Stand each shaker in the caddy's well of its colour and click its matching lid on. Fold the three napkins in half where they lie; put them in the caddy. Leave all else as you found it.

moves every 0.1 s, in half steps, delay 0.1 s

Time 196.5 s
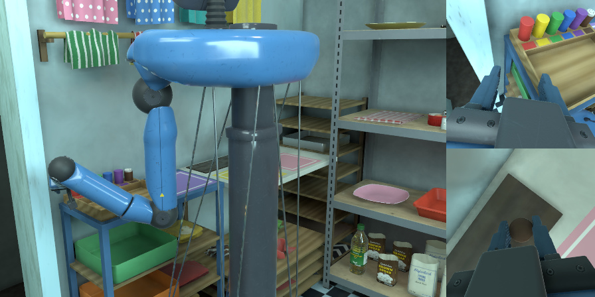C514 R529634789496586550600500508036e526609684 L370619588476553581596500528060e452627552

R429498437497478501500
R431496437499478502500
R429496437500478500500
R428496434500478500500
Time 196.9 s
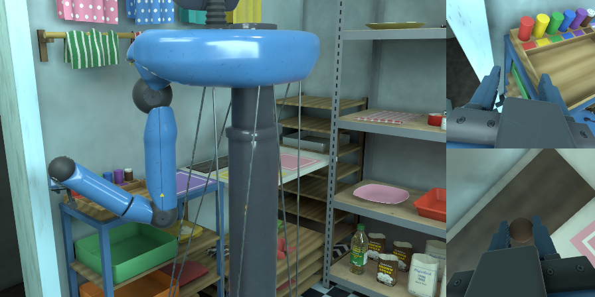C514 R513633775488586549597500524036e522616674 L370619588476553581596500528060e452627552

R428496434499478502500
R428498434499476502500
R429498437498476499500
R431496437498478499500
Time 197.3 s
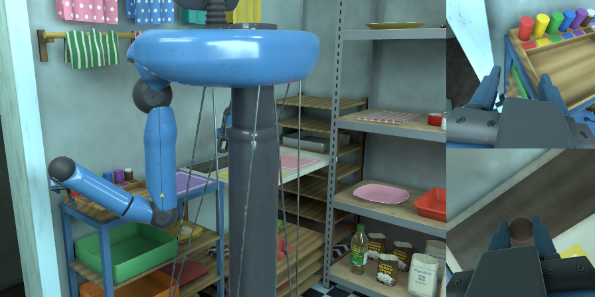C514 R498632760479586546592500540036e519621664 L370619588476553581596500528060e452627552

R429496437500478500500
R428496434499478502500
R429494432499478502500
R429496432500478500500
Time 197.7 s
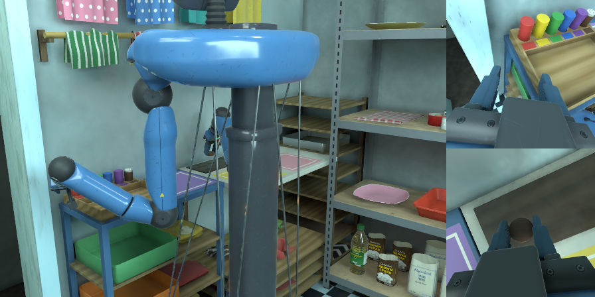C514 R482631746473587542584500555036e516623656 L370619588476553581596500528060e452627552

R432496436500478500500
R435496439499476502500
R435496439497472501500
R433494438500468500500
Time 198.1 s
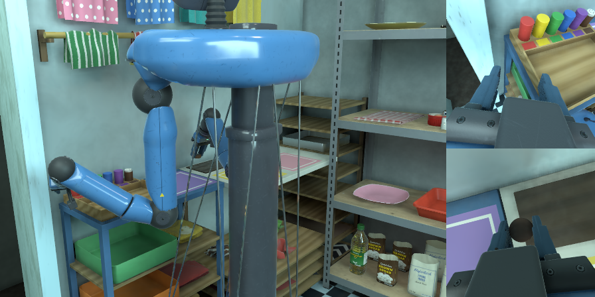C514 R467630731466586537573500569036e514625649 L370619588476553581596500528060e452627552

R432494436500468500500
R431492433499468502500
R428492434499470502500
R430490435500470500500
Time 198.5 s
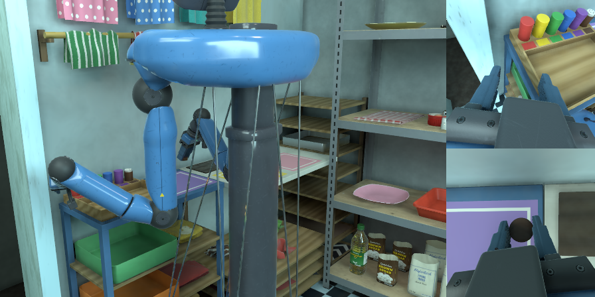C514 R452629717458587527554500584036e512625647 L370619588476553581596500528060e452627552

R431488437498470499500
R435490439497468501500
R438490442499468502500
R441490446499468502500
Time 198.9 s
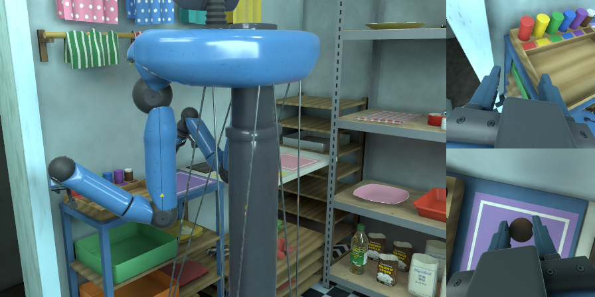C514 R436627702453587516533500594036e507624647 L370619588476553581596500528060e452627552

R442490447500466500500
R444490447500466500500
R444490447499466502500
R444490447499466502500
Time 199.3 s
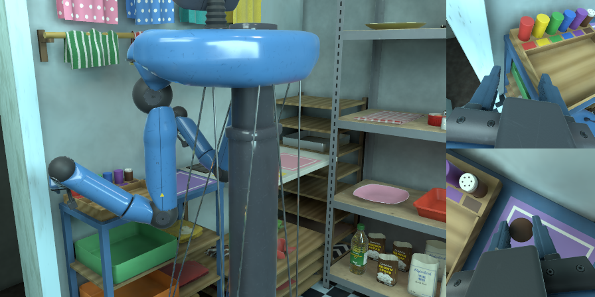C514 R423625690450587504508500600036e501623648 L370619588476553581596500528060e452627552

R452492451500468500500
R456492457500468500500
R452494464500474500500
R449500471498482499500
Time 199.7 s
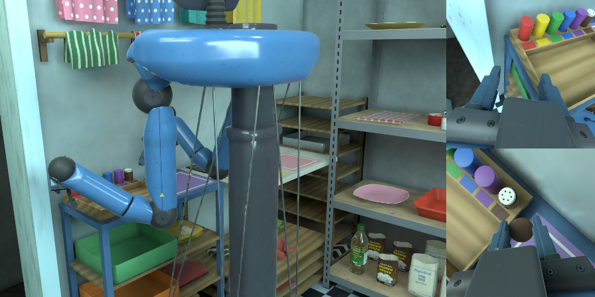C514 R412623679451587491483500598036e494620649 L370619587476553581596500528060e452627552

R450504478499486502500
R456504485499488502500
R469504491500492500500
R482502497500494500500
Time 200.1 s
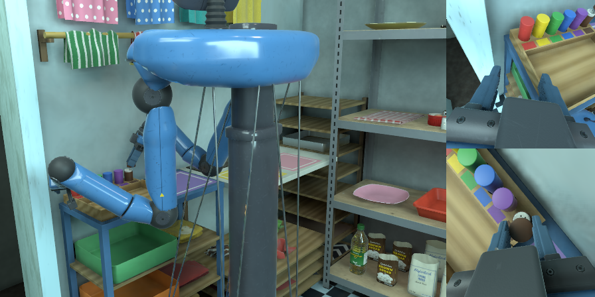C514 R401624674452587485470501596036e487617650 L370619588476553581596500528060e452627552

hold
hold
hold
hold
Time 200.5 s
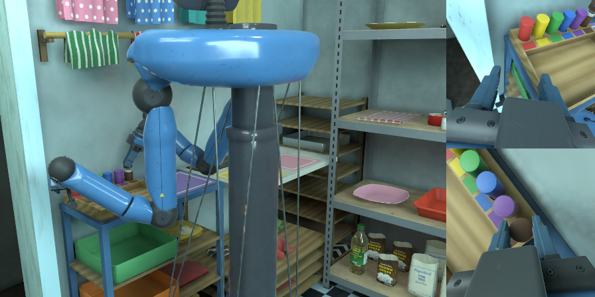C514 R399624674453587483468501595036e485616651 L370619588476553581596500528060e452627552

hold
hold
R500502500
R500504500
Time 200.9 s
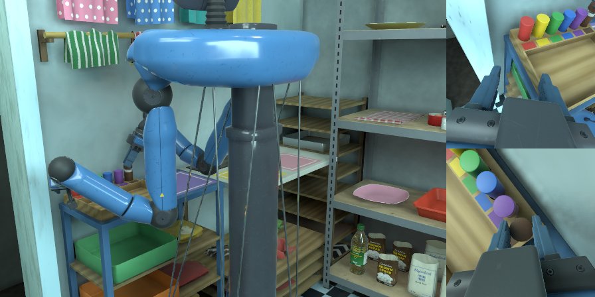C514 R399624674453587483468501595036e485616651 L370619588476553581596500528060e452627552

R500506500
R500508500
R500508500
R501508498
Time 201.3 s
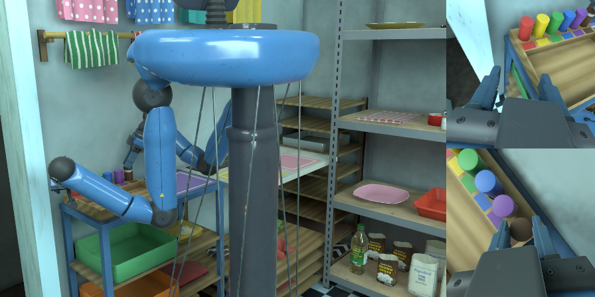C514 R399626674453587483468501595036e486617651 L370619588476553581596500528060e452627552

R501508498
R500510500
R500510500
R502510501
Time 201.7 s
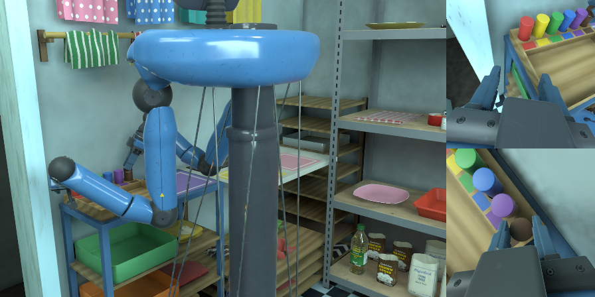C514 R399627673453587483468501595036e487617650 L370619587476553581596500528060e452627552

R502514501
R500518500
R500518500
R500520500
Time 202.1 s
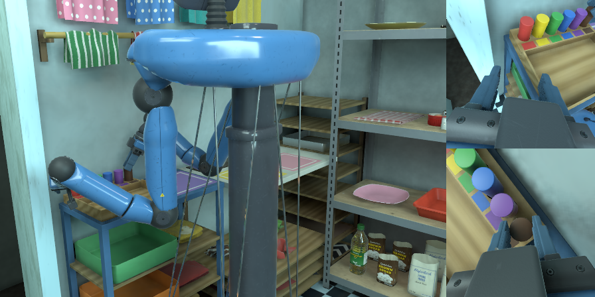C514 R399628673452586483468500595036e487617650 L370619587476553581596500528060e452627552

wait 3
R500518500
R500516500
R500512500
R500508500
R500504500
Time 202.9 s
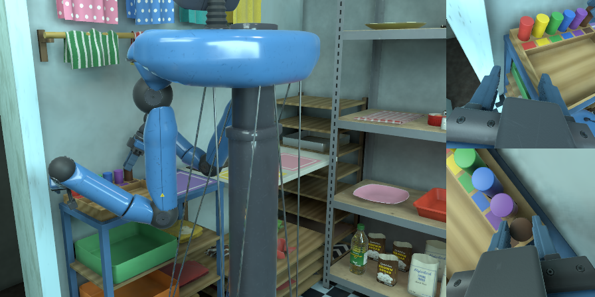C514 R399628673452586483468500595036e487618650 L370619587476553581596500528060e452627552

R500500500
R500496500
R500492500
R500492500
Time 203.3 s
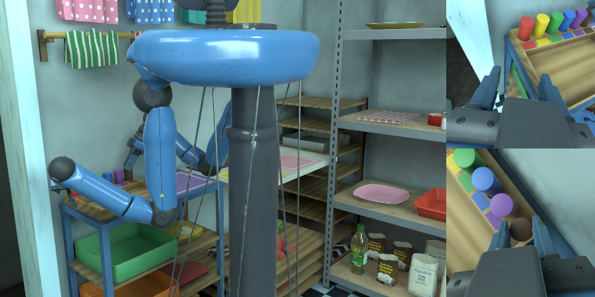C514 R399628674453587483468501595036e487617650 L370619588476553581596500528060e452627552

R500494500
hold
hold
hold
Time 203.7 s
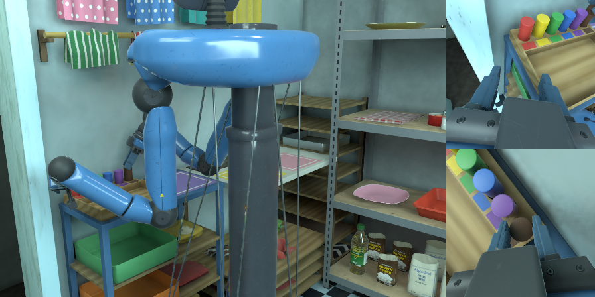C514 R399626674453587483468501595036e486617650 L370619588476553581596500528060e452627552

hold
R500502500
R500504500
R502506501
hold
R500504500500500500514
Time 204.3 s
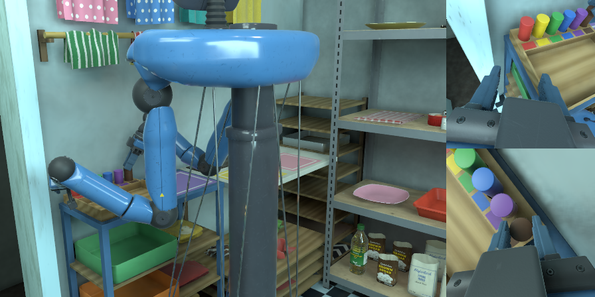C514 R399628674453587483468501595036e487617650 L370619588476553581596500528060e452627552

R500502500500500500512
hold
hold
hold
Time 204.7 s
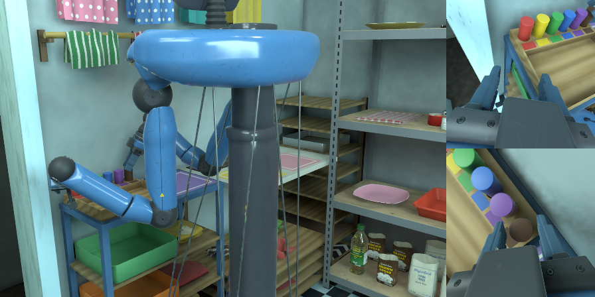C514 R399628674453587483468501595049e487617650 L370619587476553581596500528060e452627552

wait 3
R501494498 L500496500
R501482498e501484498 L500484500e500484500
R500468500e501466498 L500466500e502466501
R500456500e500458500 L500454500e500458500
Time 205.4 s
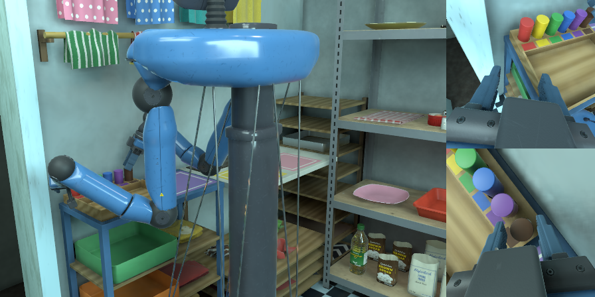C514 R399626674453587483468501595048e487616650 L370618588476553581596500528060e452626552

R500448500e497456501 L501448498e496460500
R500450500e497458501 L500452500e498460499
R500458500e500460500 L500458500e500460500
R500462500e503462499 L500462500e502460501
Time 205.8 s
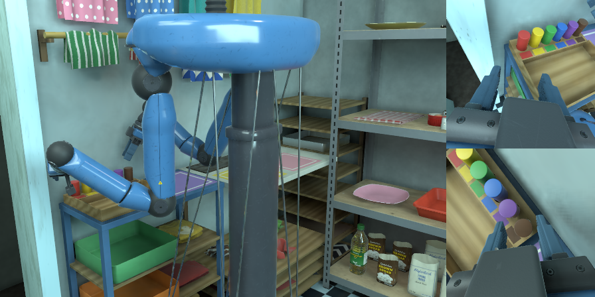C514 R399615674453587483468501595048e486606650 L370607587476553581596500528060e451617551

R500466500e503462497 L500466500e504460500
R500474500e506466496 L500474500e510462502
hold
hold
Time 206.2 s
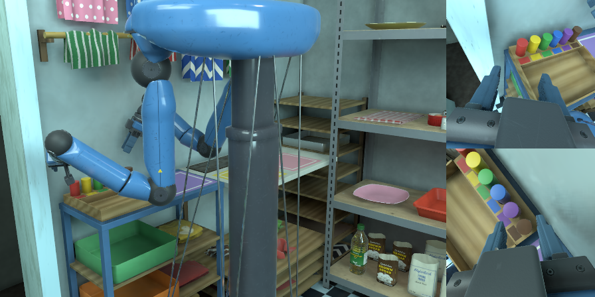C514 R399608674453587483468501595048e487598650 L370599588476553581596500528060e452608552

R500500500
hold
hold
B498500500
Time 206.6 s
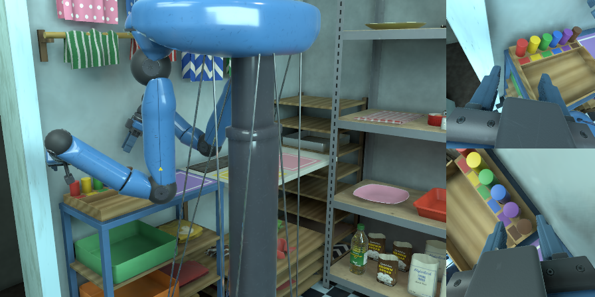C514 R399608674453587483468501595048e487597650 L369599588476553581596500528060e452607552

B489497500
B475493499
B462490498
B455488498
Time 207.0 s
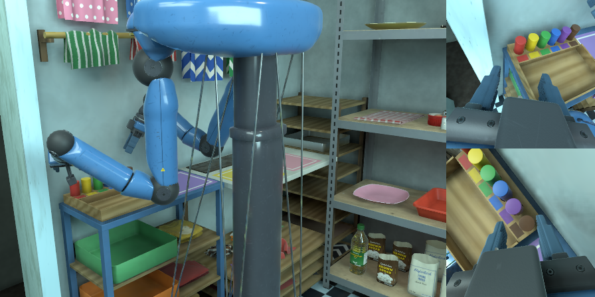C514 R402609672453587483468501595048e492597648 L373600586477554581596500528060e457607549

B456488499
B465491499
L494504504 B481495499
B494496500
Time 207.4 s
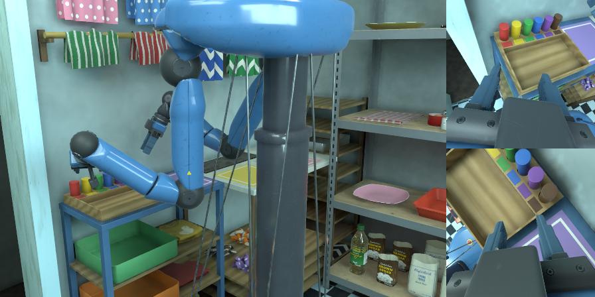C514 R422607662452586484469500595048e509597638 L393598576476553582596501527060e474607540

B498490500
B495479500
B490468500
B487460500
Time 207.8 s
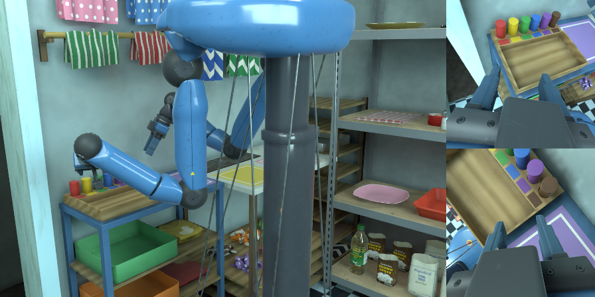C514 R424609664453587484469501595048e514597640 L395600578477553581596499527060e479607542

B485455499
B485454499
B486456500
B488460500
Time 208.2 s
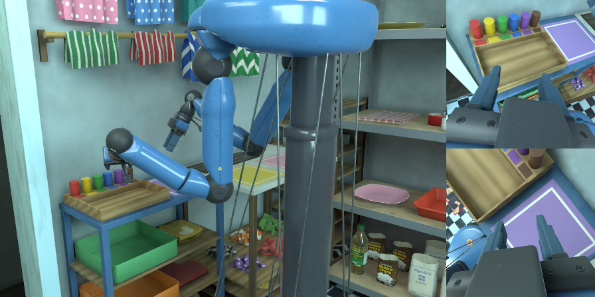C514 R445608674452586484469501595048e532597650 L415599589477553581596500527060e497607552

B490467500
B493476500
B496486500
hold
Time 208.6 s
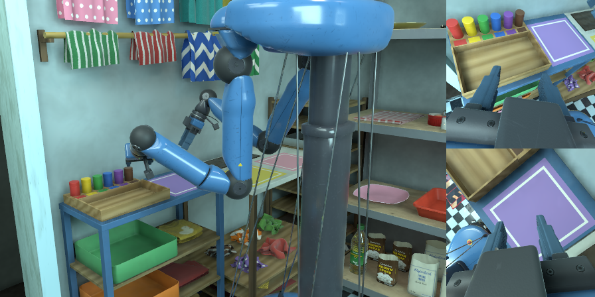C514 R458608682452586484469501595048e546597658 L429599597477553581596501527060e510607560

hold
hold
hold
hold
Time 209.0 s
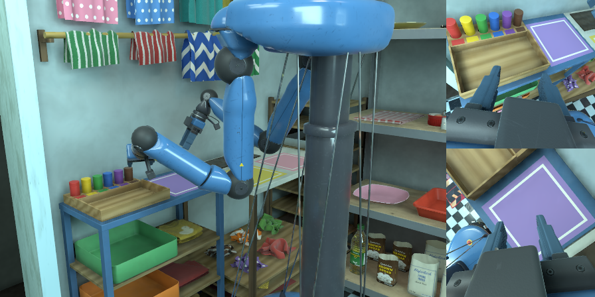C514 R458608682453587484469501595048e547597658 L428600597477553581596500527060e511607560

hold
hold
hold
R497502503500502500503 L499502506498498499491
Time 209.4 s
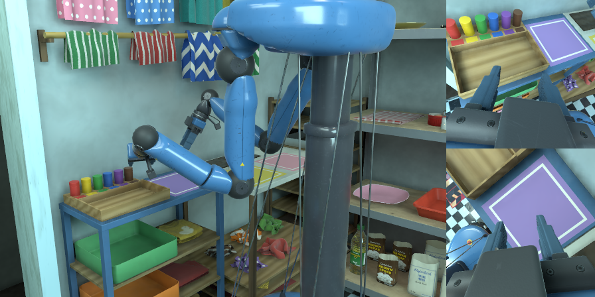C514 R459608683453587484469501595048e547597658 L429599597477553581596500527060e511607560

R499504508500506500500 L501504518496496498500
R497510516499510497500 L503508534493494497500
R493516521500516496500 L505512548489492495500
R490520528500520496500 L504518565487488494500
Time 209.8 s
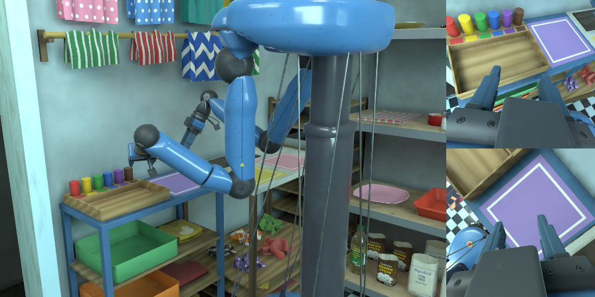C514 R458609685453587485473501596051e546597659 L429600601476556579595500530060e513607560

R488524532500524496500 L504524580484484491500
R489524536500526496500 L506524586482482490500
R488524538500526496500 L506522586482482492500
R488526538500526496500 L504524587482484492500
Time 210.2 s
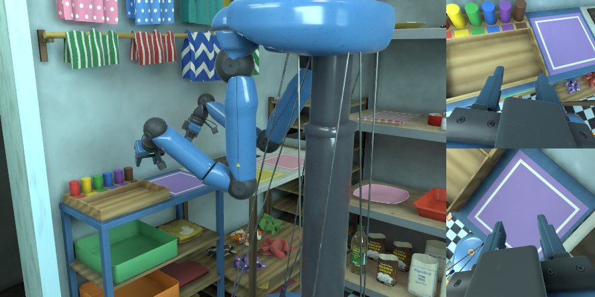C514 R456614692454589493490502599051e545596660 L430605618471567568591498540051e513607559

R489526536498526495500 L500526585482484492500
R489526536498526495500 L496528583482484492500
R488526538500526496500 L495530583484484491500
R489526536500526496500 L490532583486486492500
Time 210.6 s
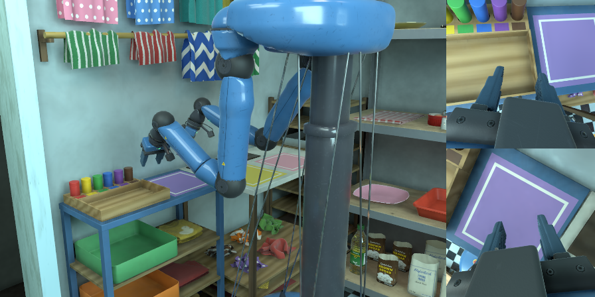C514 R453620700457590501510504599051e543595662 L430611637468578554586500552051e504607564

R489526535501526494500 L486534581487488490500
R489524536501526494500 L483536580487488490500
R489526536500526496500 L479538578489490491500
R489526536500526496500 L475538578491490492500
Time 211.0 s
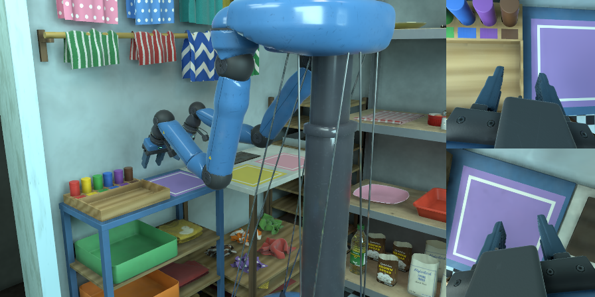C514 R450626708462592509530503595051e539592664 L427619655469585542580500561051e493604577

R489526535500526496500 L473538578489490491500
R489524536500526496500 L472540575490492489500
R491524535500526496500 L470540574491492492500
R489524535500526496500 L470540574492490492500
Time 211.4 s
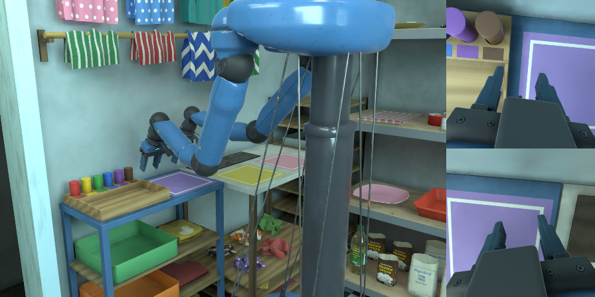C514 R447633716468594515549502587051e534588667 L422628673473591532575499566051e484597593

R490524533500524496500 L472538571492490492500
R493520527500520496500 L476532561492492492500
R495516522500518496500 L481524548494494493500
R495508515499512497500 L486516531
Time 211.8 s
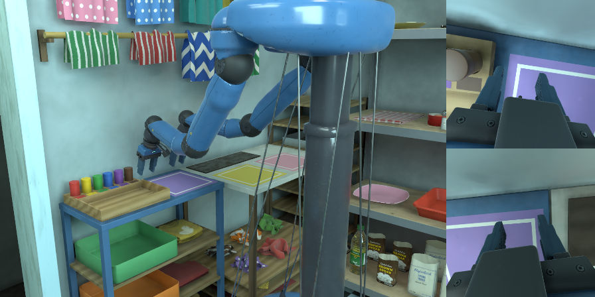C514 R445638724475595520564501577051e529582671 L416637688476594524570500572051e475585609

R497502507500506500500 L491508516499498497500
L496502505
L500500500500500500500
hold
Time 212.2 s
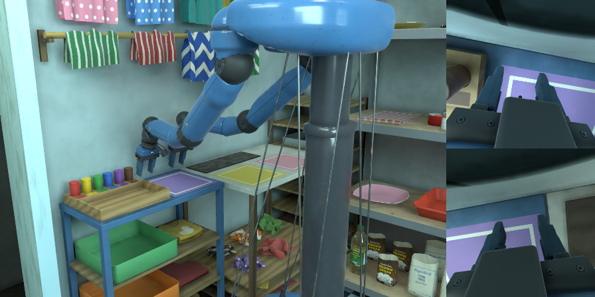C514 R445639726478595521569500572051e526579672 L414639693478595521568500573051e471579615

R500500500
hold
R500502500 L500502500
R500504500 L499504502
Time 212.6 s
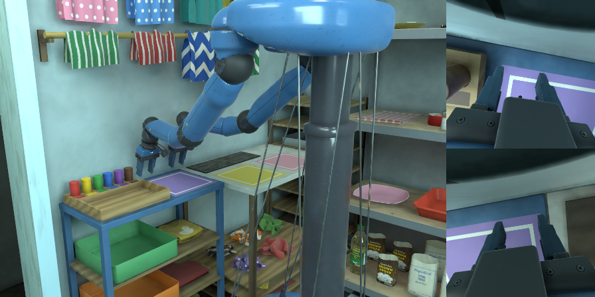C514 R445640726477595521569500573051e526579672 L414640693478595521569500573051e472579614

R500508500 L499508502
R497514501 L499512502
R497518501 L499518502
R497518501 L498518504
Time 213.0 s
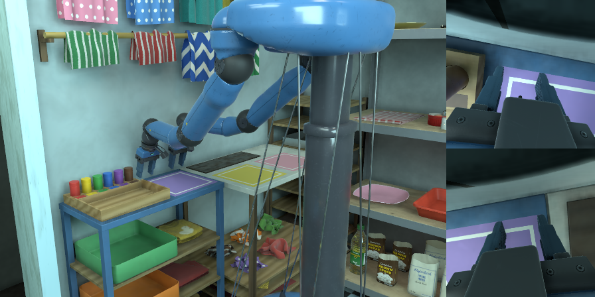C514 R444642726477595521569500573051e526578672 L413642694478595521569500573051e471578615

R499520502 L499520502
R497520501 L499520502
R497518501 L499518502
R497514501 L499514502
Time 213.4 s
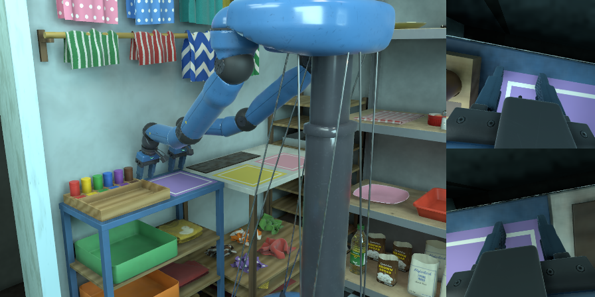C514 R444646726477595521569500573051e524577673 L413646694478595521569500573051e470577616

R500510500 L499510502
R500508500
L500506500500502500500
hold
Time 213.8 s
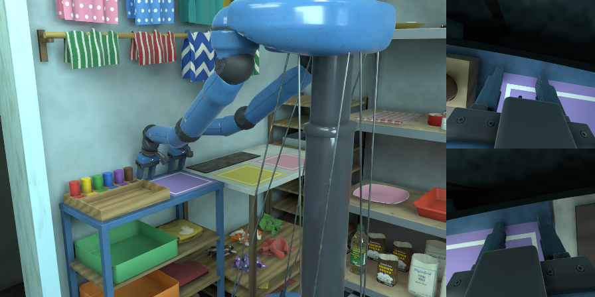C514 R443648727477595521569500573051e523575674 L413648695477595521569500573051e470575617

hold
R499506497499500497493 L501506503500500500493
R497506497501500498490 L503504503500500500490
R495506496500500500490 L505504504500500500490
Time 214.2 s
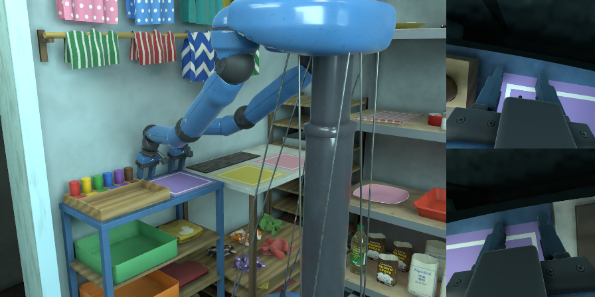C514 R443648727478595521569500573050e523575674 L413648695477595522569500572051e470575617

R496506494 L505504504
R499506497501500498490 L505504504
R497506497500500500490 L505504504498500499490
R497506497500500500491 L505504504498500499490
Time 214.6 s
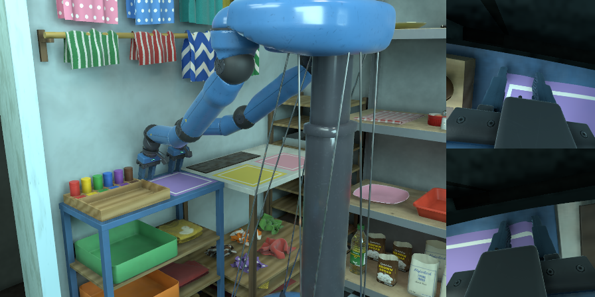C514 R442648725478595521569500573031e522575674 L414648696477595522569500572041e470575618

R497506497500500500490 L503504503500500500490
R499506497501500498493 L505504504500500500490
R498506495501500498490 L503504503500500500490
R498506495 L505506504500500500490
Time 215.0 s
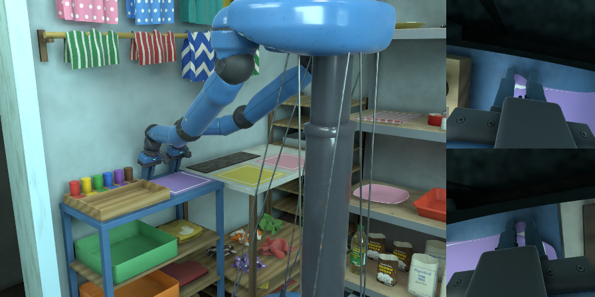C514 R441648725477595522569500573016e522574673 L415648697477595521569500572021e471574619

R499506497498500499495 L505504504498500499494
R498506495498500499495 L505504504499500497495
R498506495 L505504504501500498495
L505504504500500500500
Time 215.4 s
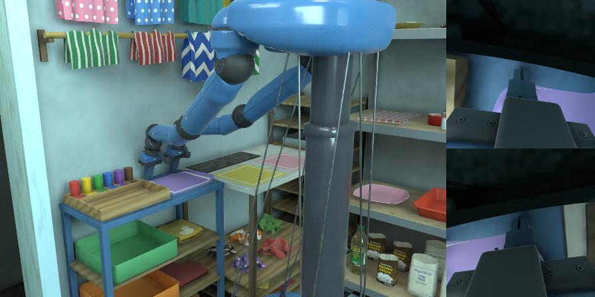C514 R441648724478595521569500573002e521574673 L415648698478595521569500572002e470573620

hold
hold
hold
hold
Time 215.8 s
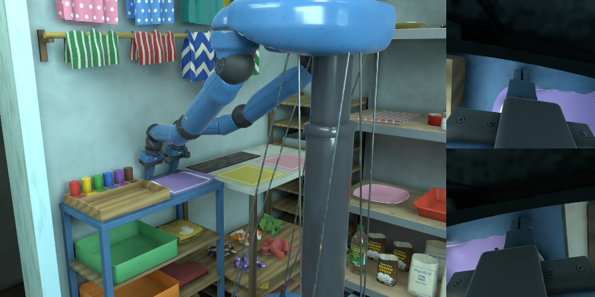C514 R440648724478595521569500573002e521573673 L416648698477595521569500572002e471573620

R501502498 L501500498
R502496496500500500500 L501494498
R502486496 L502484496502500501500
R504472495501500503500 L504472495
R508460492503500503500 L508462492503500503500
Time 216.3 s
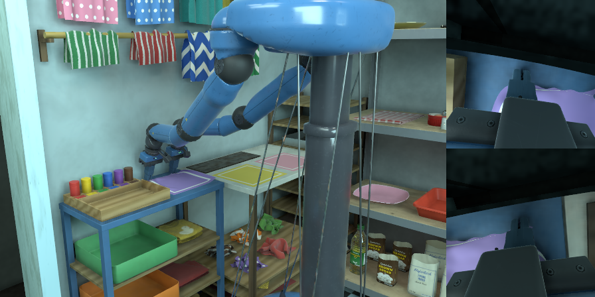C514 R440647723478595521569500573002e522575672 L416646698477595522569500572002e472575618

R514458489503500503500 L514456489503500503500
R518458484503500503500 L518460484503500503500
R522462479503500503500 L521462481503498503500
R524468475503500503500 L526466476503498503500
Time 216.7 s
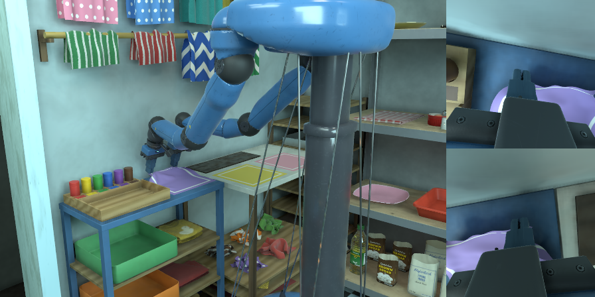C514 R443638721475594523569500573002e528582668 L419638695475594524569500572002e476582613

R526470474503500503500 L527470473503500503500
R531474474503500503500 L528474471
R532478470503500503500 L531478470501500503500
R531484468504500502500 L533484469503500503500
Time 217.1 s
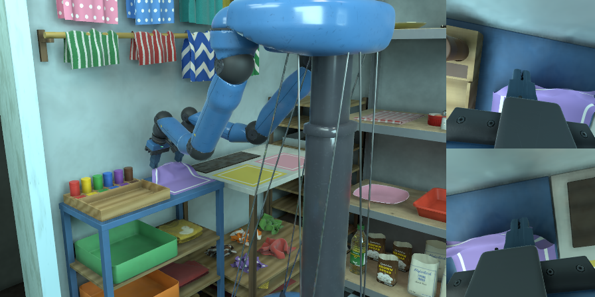C514 R449631715472593526569500573002e535590663 L425631689473593526569500573002e481590606

R533486469504500502500 L533488469
R533490469 L533490469504500502500
R533494469501500503500 L533492469503500503500
R534498467503500503500 L534498467501500503500
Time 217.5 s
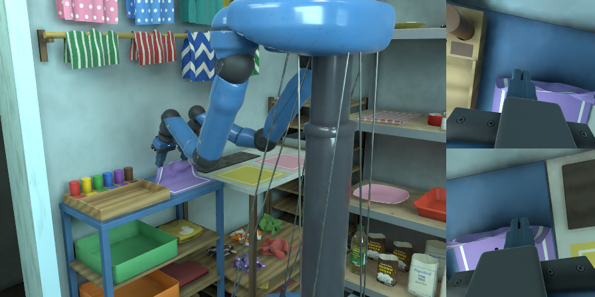C514 R457628708471591528568500573002e543596658 L432627683471591528569499573002e487596599

R534500467 L536502468501500503500
R534504467501500503500 L536504468503500503500
R535508469503500503500 L534506467
R535512469 L533512469504500502500
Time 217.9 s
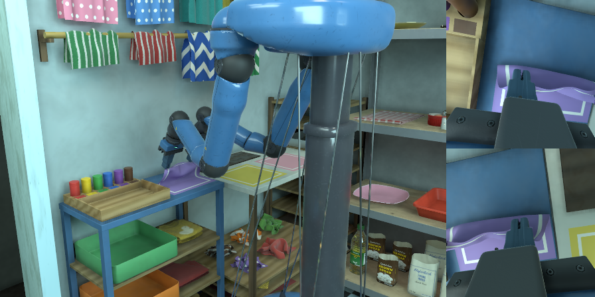C514 R464628701468590529568501573002e552601652 L440627675468590530569500573002e493601590

R533514469504500502500 L532516470503500503500
R531518470503500503500 L531520470503500503500
R530522472503500503500 L531522470503500503500
R527528473503500503500 L529526473503500503500
